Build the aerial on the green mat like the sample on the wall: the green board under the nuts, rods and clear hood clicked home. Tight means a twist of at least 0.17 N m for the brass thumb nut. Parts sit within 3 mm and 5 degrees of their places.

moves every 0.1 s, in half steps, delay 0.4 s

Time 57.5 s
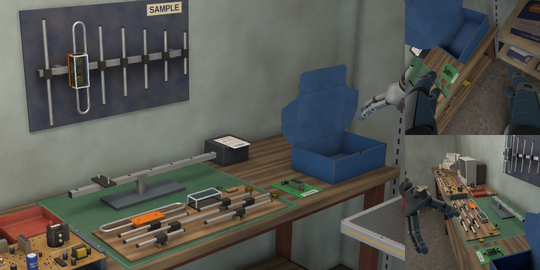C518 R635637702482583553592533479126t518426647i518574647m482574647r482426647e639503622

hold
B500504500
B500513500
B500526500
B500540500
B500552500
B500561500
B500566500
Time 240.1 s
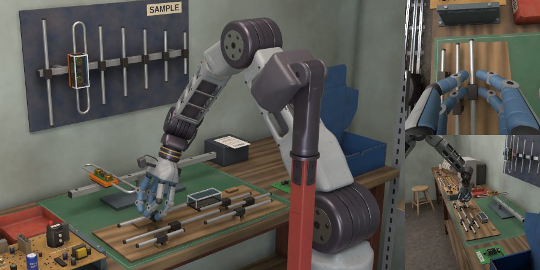C518 R464681646466591474439500579013t518486646i518515646m482517647r482483648e528562606

Rm500495498
R500486506500504500500r500505498
R499464519500514500500
R498448540500528500500
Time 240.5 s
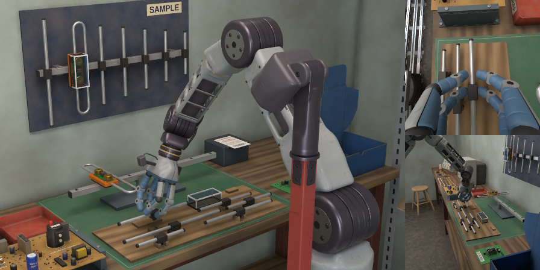C518 R464681646466591474439500579013t518486646i518515646m482516647r482484647e528562606

R496450561500544500500
R497458574500554500500m500494498
R498466578500558500500r500506498
R495474580500558500500
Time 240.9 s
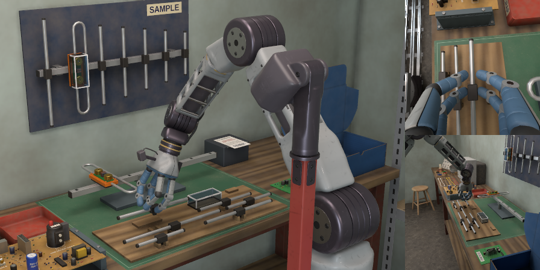C518 R464677648465590476444500583013t518486646i518515646m482516647r482484647e529561605

R495476580502558501500
R496480578502556501500
R496484578500556500500m500493498r500507498
R493488579500558500500
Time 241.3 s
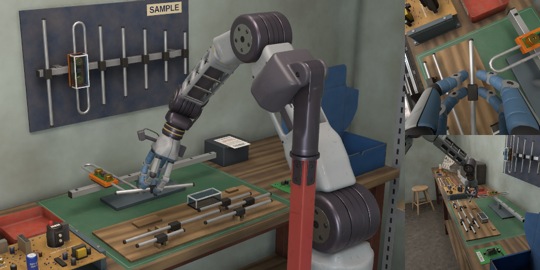C518 R463669664459590490478500598013t518486646i518515646m482516647r482484647e533559605

R494488577502558501500
R494490577502558501500
R494496577501558498500r500508498
R494498577501556498500m500492498
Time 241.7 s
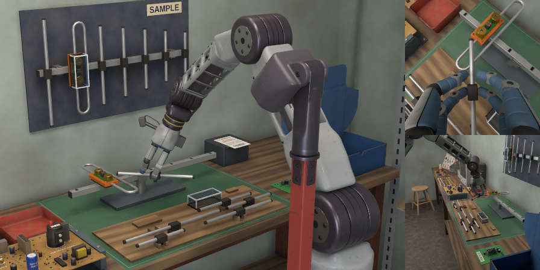C518 R462665682458590509523501597013t518486646i518515646m482516647r482484647e533561608

R494502573502554501500
R495508562502548501500r500508498
R495516545502536501500
R497516529500522500500
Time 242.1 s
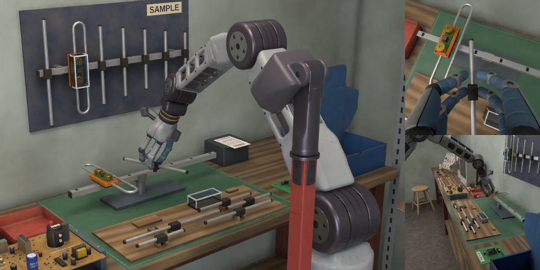C518 R461663698466591525558500581013t518486646i518515646m482516647r482484647e529565612

hold
Rm500491497r500509497
hold
hold
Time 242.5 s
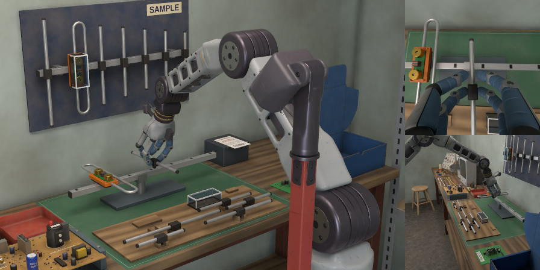C518 R460666708472590533577500564013t518486646i518515646m482516647r482484647e526571616

hold
R493504525r500509496
R487508551502502501500m500491496
R483516566m500490496r500509496
R483516562
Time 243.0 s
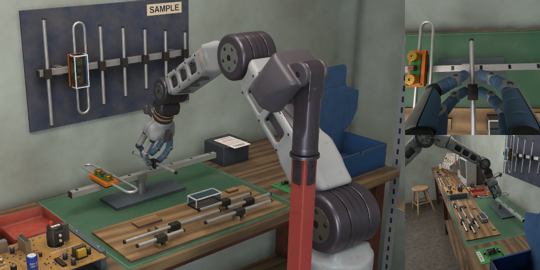C518 R460666709473590533578500563013t518486646i518515646m482516647r482484647e526571616

R487522546
R493524525r500510496
R498526510
R501528503
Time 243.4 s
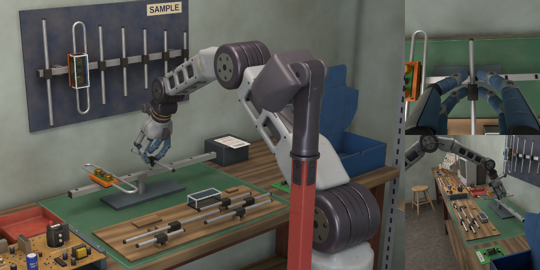C518 R457668720473590534578500562013t518486646i518515646m482516647r482484647e523581624

R500516500m500490496
hold
R500500500
Rm500489496r500511496
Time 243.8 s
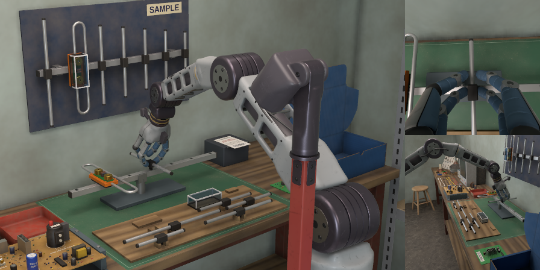C518 R456673723473590534578500562013t518486646i518515646m482516647r482484646e522586627

hold
Rr500511497
Rt500496500i500504500m500493496r500507497
Rt500492500i500508500m500498497r500502497
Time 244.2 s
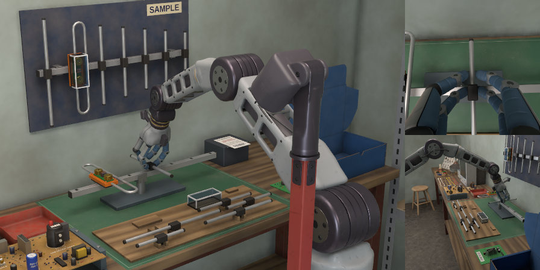C518 R457674723473590534578500562013t518486646i518515646m482516647r482484646e521586627

Rt500490500i500510500m500503497r500497497
Rt500492500i500508500m500504498r500496498
Rt500496500m500506500r500494500
Rm500507502r500493502
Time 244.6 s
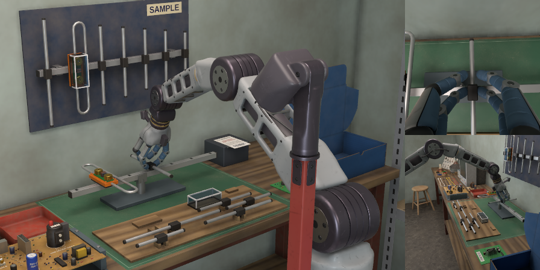C518 R457674723473590534578500562017t518483646i518517646m482516646r482484647e521586627

Rr500494502
Rm500504502
Rr500498501
hold
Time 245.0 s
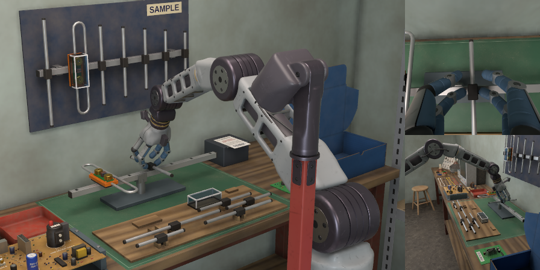C518 R457674723473590534578500562035t518474646i518526646m482521644r482479645e522586627

hold
R500482500t500503500i500497500m500497500r500503500
R503464497500498500500t500505500i500495500m500495500r500505500
R518458487500486500500m500495500r500505500
R535472477500472500500m500497499r500504499
R555486463500458500500t500507498i500490497m500489497r500511497
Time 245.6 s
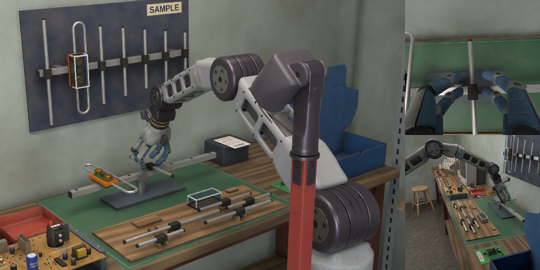C518 R457674723473590534578500562036t518474646i518526646m482526647r482474647e522586627

R567496455500450500500t500501500i500498500m500498500r500502500
R574502451498446499500i500501501m500502501r500498501
R572506451498442499500t500497501
R572508451498442499500
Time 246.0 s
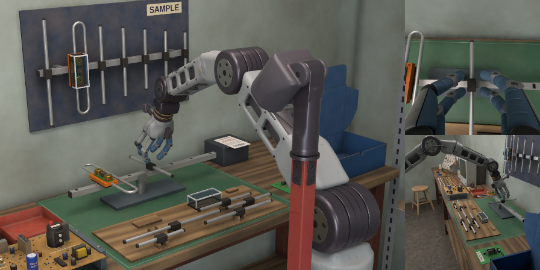C518 R461667720469590531570500572026t518479646i518521646m482520646r482480646e527578624

R572510453498442499500
R572514453498442499500
R572516453500442500500
R572518451500442500500
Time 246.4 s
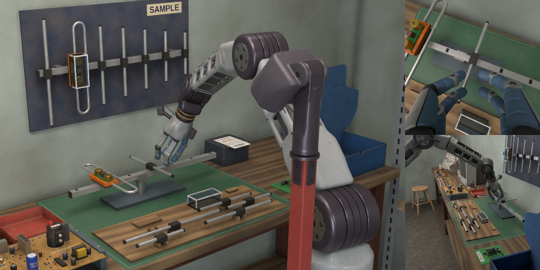C518 R475668710460590517538499592024t518480646i518520647m482520646r482480646e538570622

R572520451498442499500
R570522452498442499500
R570526452498444499500
R567530453501446498500
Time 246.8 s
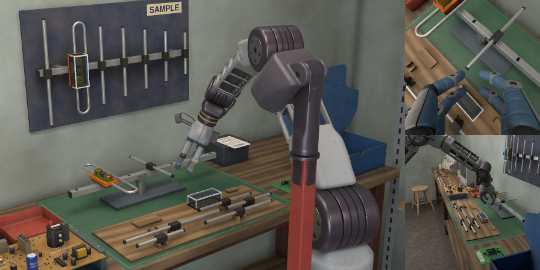C518 R490671700457590501500499600024t518480646i518520647m482520646r482480646e545567622

R563534458501450498500
R546536469501462498500
R529534479498476499500
R512522490498488499500
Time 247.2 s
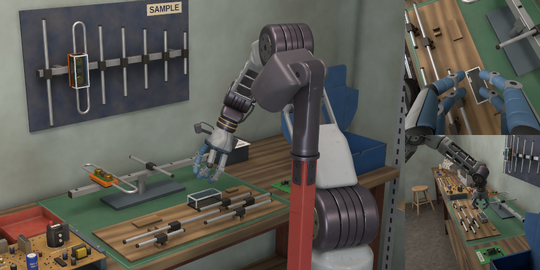C518 R504676689460590483461500592024t518480646i518520647m482520646r482480647e551567624

hold
R500500500
hold
hold
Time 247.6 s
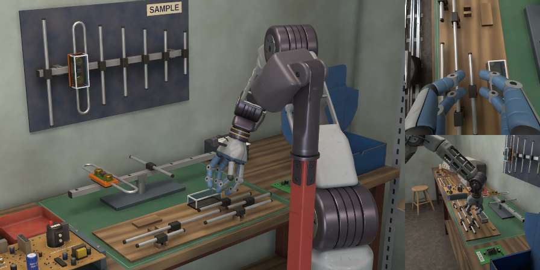C518 R512682683465591476441500581024t518480646i518520647m482520646r482480647e552569625

R502516507
R502530511500498500500
R503538510
R500532504
R500520500
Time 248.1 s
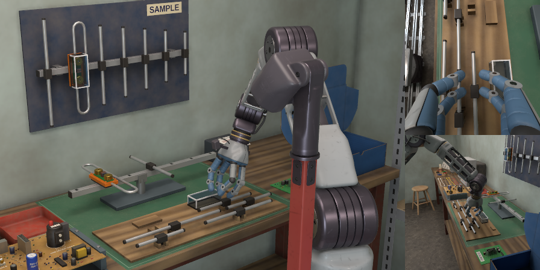C518 R513683683466591474440500580024t518480646i518520647m482520646r482480647e552570626

hold
R500500500
Rt500501500i500498500m500499500r500502500
Rt500505500i500495500m500495500r500505500
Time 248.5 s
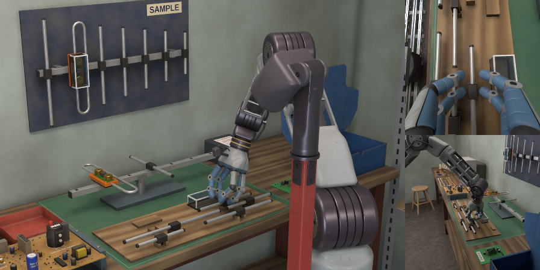C518 R513690684466590474439500579024t518480646i518520647m482520646r482480647e551574630

hold
Rt500501500i500499500m500499500r500501500
Rt500503499i500493498m500494498r500507498
Rt500509496i500486494m500486494r500515494
R500496500t500514494i500479490m500478490r500522490
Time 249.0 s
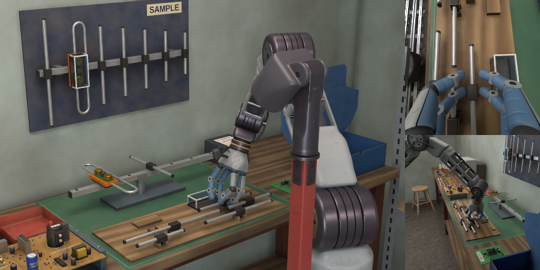C518 R513690684466591474439500579021t518481646i518518647m482519646r482482647e551574630

R500480500t500511495m500478490r500521490
R500464500t500506497i500491496m500480491r500520491
R500456500t500493504i500512505m500499501r500500501
R500462500
